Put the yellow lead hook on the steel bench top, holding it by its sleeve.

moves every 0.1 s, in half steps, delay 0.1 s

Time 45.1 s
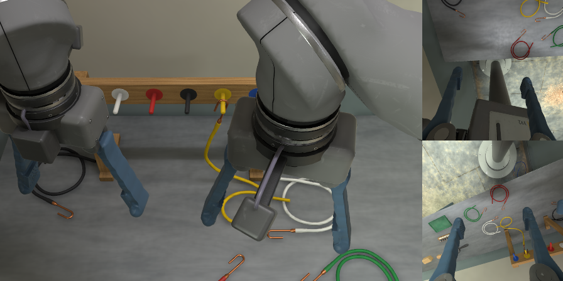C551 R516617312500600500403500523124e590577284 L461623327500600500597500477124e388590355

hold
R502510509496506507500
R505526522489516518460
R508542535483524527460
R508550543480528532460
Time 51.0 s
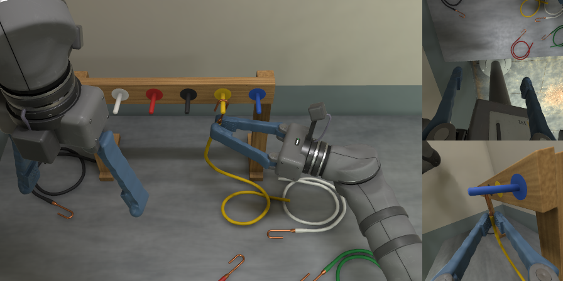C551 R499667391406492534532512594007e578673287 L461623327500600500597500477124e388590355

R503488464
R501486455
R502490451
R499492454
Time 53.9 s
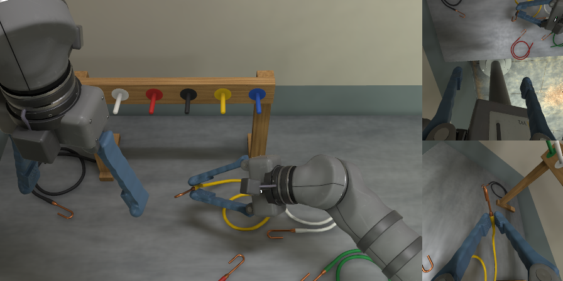C551 R489690372416546528487432572007e590662284 L461623327500600500597500477124e389590355

R490550498533490465500
R492548498534492463500
R492550498532492463500
R494550499533492465500
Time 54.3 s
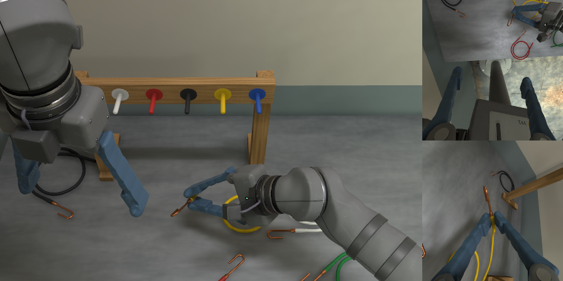C551 R487698371424556533469424557007e590660285 L461623327500600500597500477124e389590355

R494550500533490465500
R494552499533490465500
R496552501534490463500
R498552501534490463500
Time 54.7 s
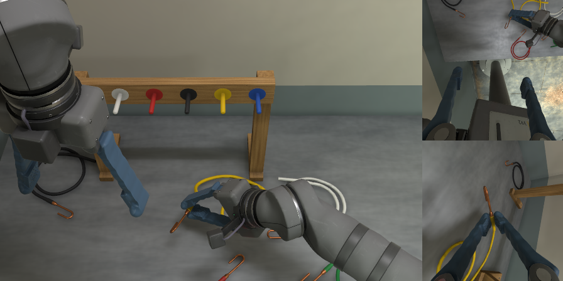C551 R486706371435564541450423540007e589659287 L461623327500600500597500477124e389590355

R500552502532492465500
R500550500525494473500
R500544500517496482500
R500528500
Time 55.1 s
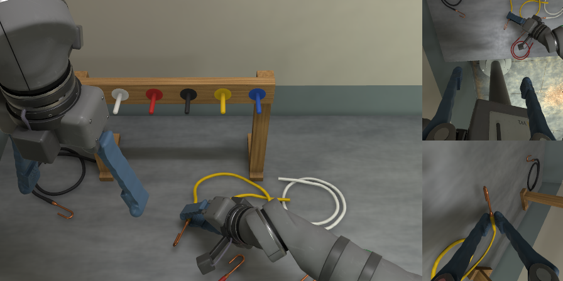C551 R486715371445567549434429524007e587661288 L461623327500600500597500477124e389590355

hold
R500504500502500499500
hold
hold
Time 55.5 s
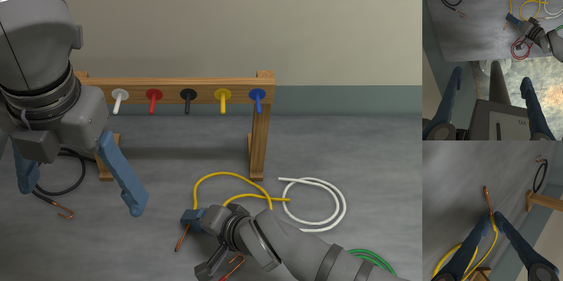C551 R486718371447567552431430520007e586663287 L461623327500600500597500477124e388590355

R500500500
R500500500500500500511
hold
hold
hold
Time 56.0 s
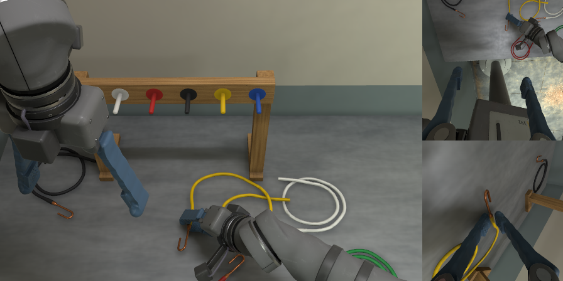C551 R486719371447567552431430520018e586664287 L461623327500600500597500477124e388590355

hold
hold
R505492495500500500522
R514476485
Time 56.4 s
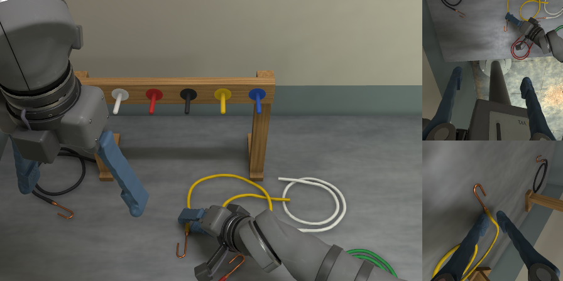C551 R486718371447567552431430520023e586663287 L461623327500600500597500477124e388590355

R529458474
R537434466
R535412466
R533402465
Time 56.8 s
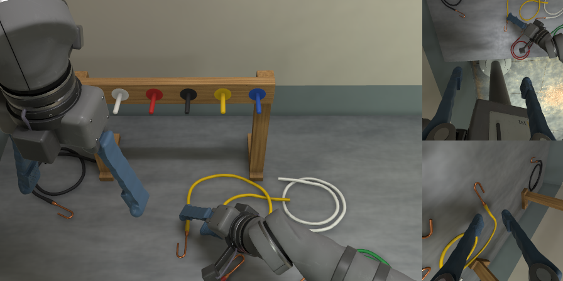C551 R490711367447567552431430520040e591660285 L461623327500600500597500477124e388590355

R531402468
R525406473
R519426482
hold
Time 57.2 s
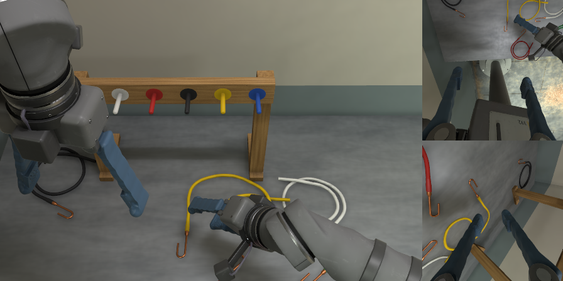C551 R495695362447567552431430520040e598651282 L461623327500600500597500477124e388590355

R503482497
hold
hold
hold
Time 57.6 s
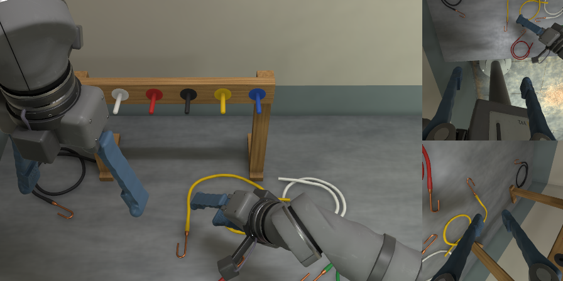C551 R496691362447567552431430520040e600648281 L461623327500600500597500477124e388590355

R500500500
hold
hold
hold
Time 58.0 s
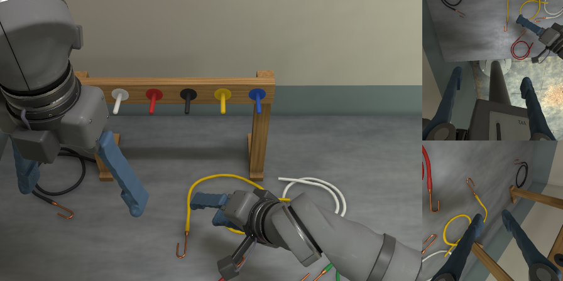C551 R496691362447567552431430520040e600648281 L461623327500600500597500477124e388590355

hold
hold
hold
hold
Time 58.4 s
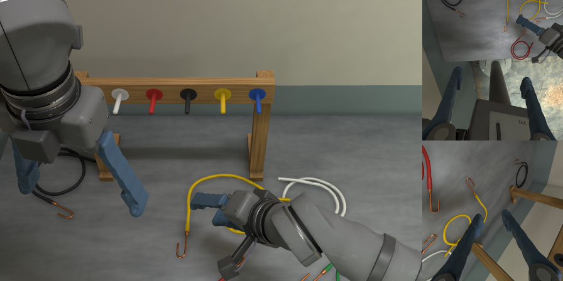C551 R496691362447567552431430520040e600648281 L461623327500600500597500477124e388590355

done
